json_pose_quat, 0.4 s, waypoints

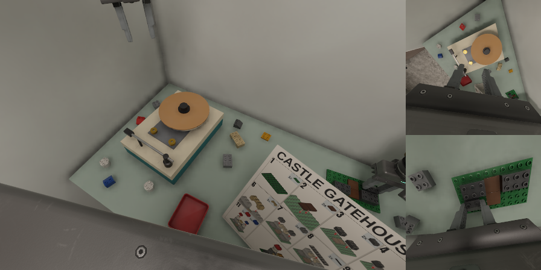R 445 -476 33, 0 0 -100, 17 99 0, 30. L 520 260 404, 0 0 -100, 52 -85 0, 42. Base. Camera 121 16 626, 56 13 -82, 23 -97 0
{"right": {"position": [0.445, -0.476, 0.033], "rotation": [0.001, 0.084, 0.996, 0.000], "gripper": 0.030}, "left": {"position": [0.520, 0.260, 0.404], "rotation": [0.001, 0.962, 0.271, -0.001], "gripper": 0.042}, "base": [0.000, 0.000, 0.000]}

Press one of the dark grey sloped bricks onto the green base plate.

{"right": {"position": [0.445, -0.476, 0.031], "rotation": [0.002, 0.084, 0.996, 0.001], "gripper": 0.001}, "base": [0.000, 0.000, 0.001]}
